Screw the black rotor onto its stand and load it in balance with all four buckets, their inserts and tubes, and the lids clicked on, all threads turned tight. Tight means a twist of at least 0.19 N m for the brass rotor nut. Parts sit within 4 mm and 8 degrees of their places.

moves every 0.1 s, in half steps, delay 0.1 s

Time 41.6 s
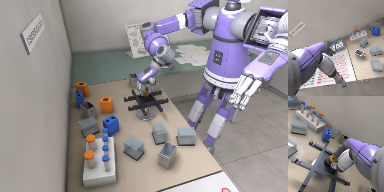C534 R502627448500600501404500473014t517530623i523565626m506553621r490543556e507571528 L574573359500600500585500553096t515512623i521394624m504394625r487393622e667547377

Rt505522493i497478493m500497500
Rt502507498i498492498m500499500
R504498493498500500500t501499500i499501500m500503500
Rt501498500i499502499m500504500
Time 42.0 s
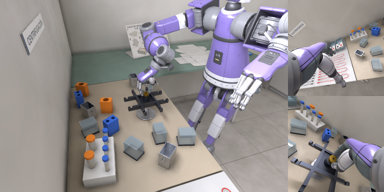C534 R502627448500600500403500474014t516529623i524566627m506551621r490543556e507571528 L574573359500600500585500553096t515512623i521394624m504394625r487393622e667547377

R503494495t502498500i499502499m500505500
R503486496500496500500t502497500i499502500m500505501
R500476502500488500500t501497500i500502500m500505501e495478513
R496474520500472500500t500491500i500507499m501515502r500498504e495470546
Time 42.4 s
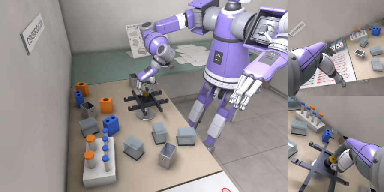C534 R502625448500600500404500470022t517526623i523569627m506557621r490543556e507570529 L574573359500600500585500553096t515512623i521394624m504394625r487393622e667547377

R492478537500458500500t499487501i500511499m501521503r500497506
R487492550500444500500t498484501i500514499m500523503r500497507
R487500554500436498500t498490501m500515502r500499506
R486506556500434498500i501505500
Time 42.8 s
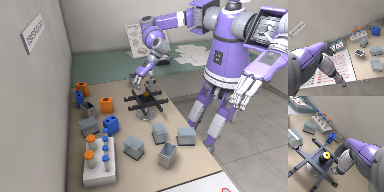C534 R500622458500600501422500437056t516511624i523583625m506581625r490540563e508564548 L574573359500600500585500553096t515512623i521394624m504394625r487393622e667547377

R486508556500434500500
R486510556500432500500m500501500r500500501e525470577
R486510558500432498500r500500501e524468562
R484508556498434498500
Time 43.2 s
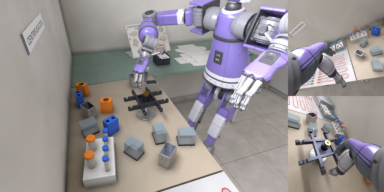C534 R497624470500600501461501408059t515510624i524584626m506583625r490540566e513559564 L574573359500600500585500553096t515512623i521394624m504394625r487393622e667547377

R485506554498436500500
R487508552500438500500
R487508552500438500500
R487508554500434500500
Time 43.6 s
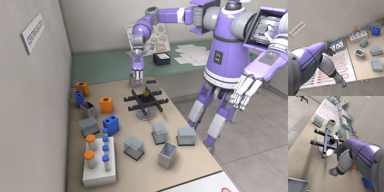C534 R494626481500600500505500400059t515510624i524584626m506584625r490540566e516557570 L574573359500600500585500553096t515512623i521394624m504394625r487393622e667546377

R486508556500430500500
R489508555500430500500
R489508553500432500500
R487508554500432500500
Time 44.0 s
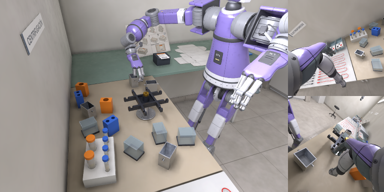C534 R491627493500600500552500414059t515510624i524584626m506584625r490540566e516560569 L574573359500600500585500553096t515512623i521394624m504394625r487393622e667546377

R486508556500430500500e484502470
R488510557502430500500e482500468
R486510556502430500500e484502468
R486512558502430500500
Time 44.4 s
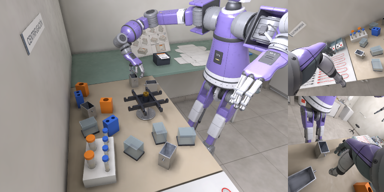C534 R488629504500600499587499450059t515510624i524584626m506584625r490540566e513560564 L574573359500600500585500553096t515512623i521394624m504394625r487393622e667547377

R486510558502432500500
R486508556504432501500
R486510558504430501500
R487510554502434502500
